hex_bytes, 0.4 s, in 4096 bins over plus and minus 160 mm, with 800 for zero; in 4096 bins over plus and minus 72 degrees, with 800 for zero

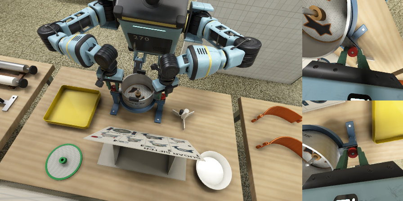R -150 651 465, -1 100 0, -99 -1 12, 29. L 97 650 425, 0 100 -1, 90 0 43, 29. Base. Camera 803, 5 85 52, 100 -6 0

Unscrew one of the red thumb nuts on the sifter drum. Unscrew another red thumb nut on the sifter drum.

8008008007FF7FD281D1D8017FD7FE802807282D1F800800800
